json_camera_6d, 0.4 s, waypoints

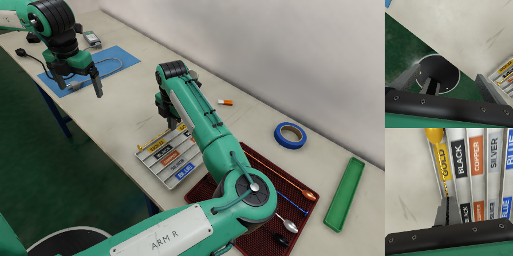R -70 -7 746, -7 66 74, 72 55 -42, 2. L -336 -118 649, -7 66 75, 97 22 -9, 110. Camera 614, 7 -66 -75
{"right": {"position": [-0.070, -0.007, 0.746], "rotation": [0.688, -0.508, 0.518, 0.722, 0.549, -0.421], "gripper": 0.002}, "left": {"position": [-0.336, -0.118, 0.649], "rotation": [0.223, -0.723, 0.653, 0.972, 0.217, -0.092], "gripper": 0.110}}

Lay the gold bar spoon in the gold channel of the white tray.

{"right": {"position": [-0.072, 0.013, 0.768], "rotation": [0.695, -0.506, 0.511, 0.715, 0.558, -0.421], "gripper": 0.000}, "left": {"position": [-0.335, -0.118, 0.649], "rotation": [0.224, -0.724, 0.653, 0.972, 0.218, -0.092], "gripper": 0.110}}
